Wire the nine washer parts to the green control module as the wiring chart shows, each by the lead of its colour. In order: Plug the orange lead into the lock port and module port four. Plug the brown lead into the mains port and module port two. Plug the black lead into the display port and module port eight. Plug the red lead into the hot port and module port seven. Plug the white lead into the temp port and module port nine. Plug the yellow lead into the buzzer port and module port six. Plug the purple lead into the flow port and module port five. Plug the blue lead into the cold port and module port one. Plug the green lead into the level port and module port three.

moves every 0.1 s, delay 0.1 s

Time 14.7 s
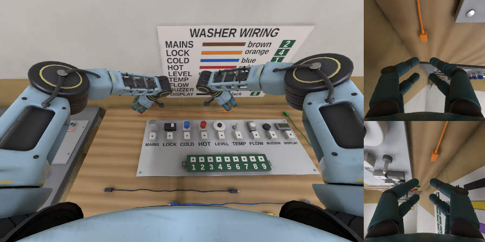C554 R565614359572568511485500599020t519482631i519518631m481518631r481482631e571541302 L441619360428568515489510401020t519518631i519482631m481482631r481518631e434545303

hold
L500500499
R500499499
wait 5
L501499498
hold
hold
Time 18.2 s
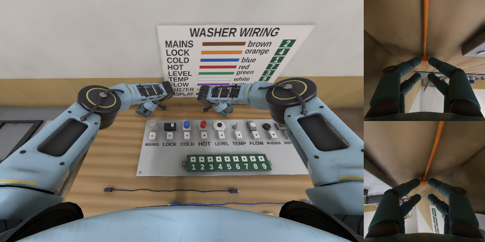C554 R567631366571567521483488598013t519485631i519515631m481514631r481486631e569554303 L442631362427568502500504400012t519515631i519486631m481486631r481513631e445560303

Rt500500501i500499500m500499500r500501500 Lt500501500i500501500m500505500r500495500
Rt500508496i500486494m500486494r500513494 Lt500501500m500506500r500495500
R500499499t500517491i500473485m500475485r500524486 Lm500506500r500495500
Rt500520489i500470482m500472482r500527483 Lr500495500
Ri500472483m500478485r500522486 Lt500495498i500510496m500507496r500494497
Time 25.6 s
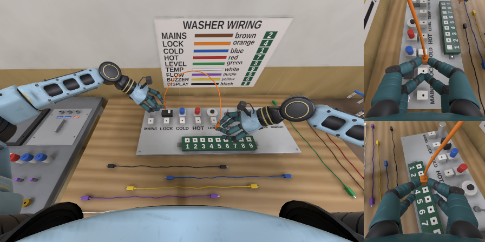C554 R541601313434573516524500597007t519488630i519511630m481525631r481473631e627551246 L476601344568573500500500400007t519513630i519489631m481496630r481505630e392550283

hold
hold
hold
hold
hold
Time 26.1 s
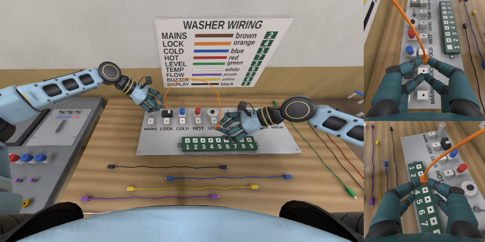C554 R541601313434573517524500597007t519488630i519511630m481525631r481473631e627551246 L476600343568573501500500400007t519513630i519489631m481496630r481505630e391550283

hold
hold
hold
hold
hold
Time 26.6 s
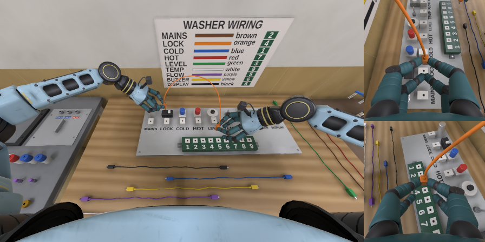C554 R541601313434573517524500597007t519488630i519511630m481525631r481473631e627551246 L476600343568573501500500400007t519513630i519489631m481496630r481505630e391550283

hold
hold
Rm500511500r500489500
Rm500515501r500485501
Rm500515501r500485500
Rm500514500r500487500
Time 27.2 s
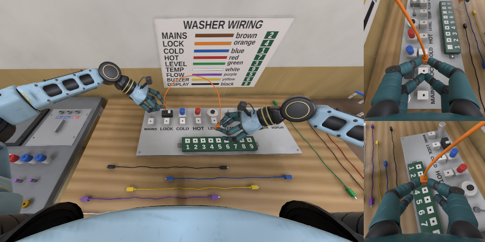C554 R541601313434573517524500597007t519488630i519511630m481535632r481463632e627551246 L476600343568573500500500400007t519513630i519489631m481496630r481505630e391550283

Rm500510499r500490500
Rr500492500
Rr500494500
Rr500494500
hold
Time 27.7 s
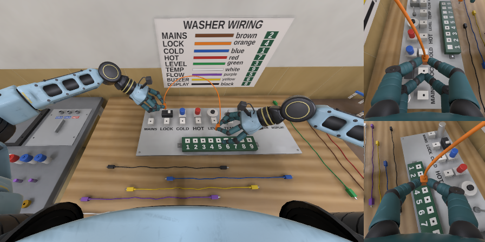C554 R541601313434573517524500597007t519488630i519511630m481547631r481450632e627551246 L476600343568573500500500400007t519513630i519489631m481496630r481505630e391550283

hold
R499523501500499498500 L498523500502500499500
R498543502500499497500 L496542502503499499500
R498541502500499497500 L496540502503499499500
L497522501
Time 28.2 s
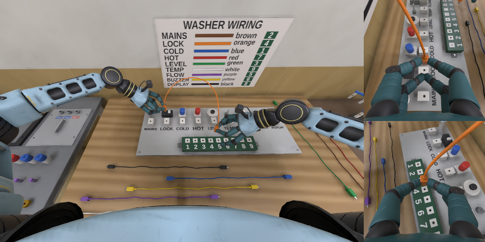C554 R541609314435574516523500597007t519488630i519511630m481547631r481447632e626552250 L475609344569573502501502400007t519513630i519489631m481496630r481505630e392555283

hold
hold
hold
hold
hold
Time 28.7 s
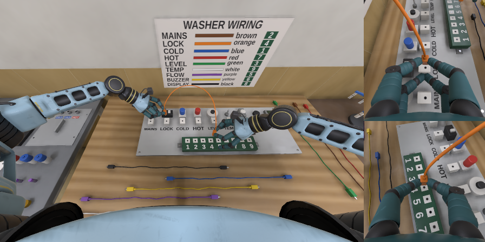C554 R541613314436575516523499597007t519488630i519511630m481547631r481447632e626553250 L475612344569572503501504400007t519513630i519489631m481496630r481505630e391556283

hold
hold
hold
hold
hold
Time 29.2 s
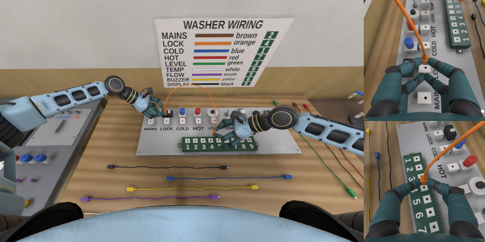C554 R541613314436575516523499597007t519488630i519511630m481547631r481447632e626553250 L475612344569572503501504400007t519513630i519489631m481496630r481505630e391556283

hold
hold
R500501499 L500501499
R500509499502500501500 L500509499
R500519499504500502500 L500518499
R499525499504501502500 L500525499
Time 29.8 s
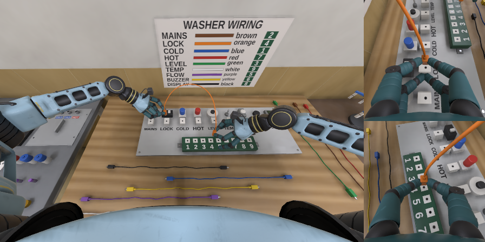C554 R541614314435575517523498597007t519488630i519511630m481547631r481447632e626553250 L475614344569572503501504400007t519513630i519489631m481496630r481505630e392557283

R500527499503501502500 L499526499
R500523499 L499523499e505507504
R500518499 L500517498
R500513499 L500512499
R500510499 L500510499
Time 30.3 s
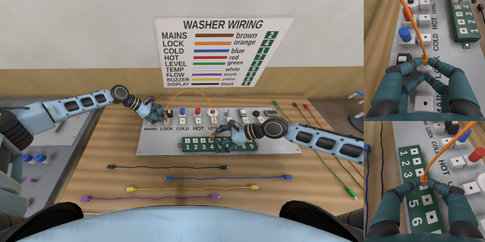C554 R541624314434572519524496597007t519488630i519511630m481547631r481447632e626556252 L475624344569572503501503400007t519513630i519489631m481496630r481505630e393560284

R499507499 L500507499
R499505499 L500506499
R499506499 L500506499t500479490i500536474
R499507499 L500508499
R499508500 L500509499
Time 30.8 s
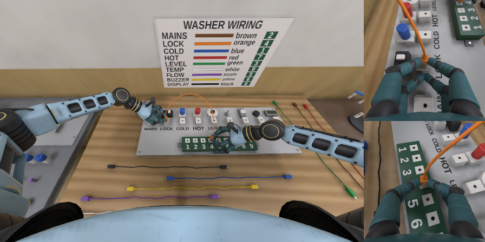C554 R541627315434572520524495597007t519488630i519511630m481547631r481447632e625556253 L475626345569572504501504400007t519513630i519489631m481496630r481505630e394561285

R499510500 L501511498
R499511500 L501512498
R499511500 L501512499
R499509499 L501510499
R499508499 L501509499t499477488i500534477
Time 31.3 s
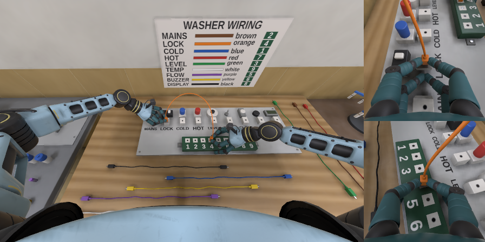C554 R541629315433572520524495597007t519488630i519511630m481547631r481447632e625557254 L475628345570572504502504400007t519513630i519490630m481496630r481505630e394563285

R499505500 L501506499
R500502500 L501503499
hold
L500503499
hold
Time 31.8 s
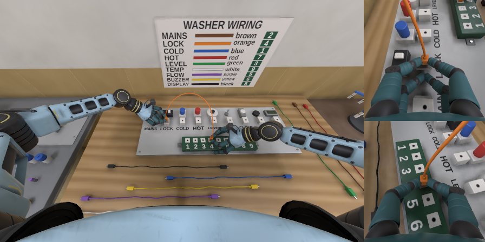C554 R541628315433572520524495597007t519488630i519511630m481547631r481447632e625557254 L475627345570572504501504400007t519513630i519489630m481496630r481505630e394562285

hold
hold
hold
hold
R500501499500500500500t500516493i500474485r500496500 L500501499500500500500t500482491i500529483m500526482r500474483
R500499499t500506498i500489496r500499500 L500500499t500493497i500512495m500511495r500489495
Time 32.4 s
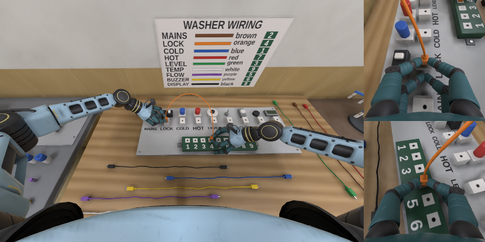C554 R541628315433572520524495597007t519488630i519511630m481547631r481447632e625557254 L475627345569572504501504400007t519513630i519489630m481496630r481505630e394562285

Rt500499500i500501500m500501500 L500499499t500501500i500499500m500499500r500501500
R500498499t500497500i500503500m500503500r500499500 L500497499t500503500i500497500m500497500r500503500
R499493499500499497500t500496500i500505500m500506500r500496500 L500493499500500503500t500504500i500495500m500496500r500504500
R500487500499498493500t500472500i500528500m500515500r500491500 L499488499500500506500
R502479500498496486500t500468500i500533500m500514499r500491499 L497479498499500514500
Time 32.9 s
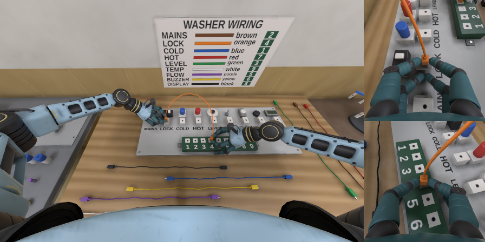C554 R541627314434573519523495597017t519483630i519516630m481551632r481442632e625556252 L475626344568573504502504400016t519517630i519485631m481492630r481509630e394560284

R505473500496494478500t500476500i500526500m500508499 L494473498498500522500t500499500i500498500m500492500r500507500
R509469501495492471500m500499500e493486527 L492468499498500529500t500499501m500492500r500507500e515457516
R512467502495491467500m500494500r500500499 L489467500498500533500t500500501m500493500r500506500
R515465503495491465500m500491500r500504500 L486465500498499535500i500499500
R516463503494491465500m500490500r500507500 L483463500498499535500r500502500
